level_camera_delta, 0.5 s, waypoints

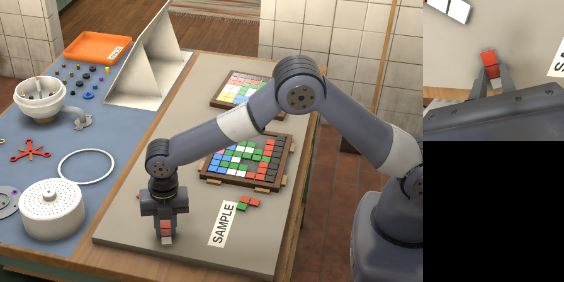R -110 992 947, -1 100 0, 99 1 12, 25. Base. Camera 1035, 0 61 80, 100 0 0

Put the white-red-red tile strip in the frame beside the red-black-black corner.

R509474512500504500496 B500500500
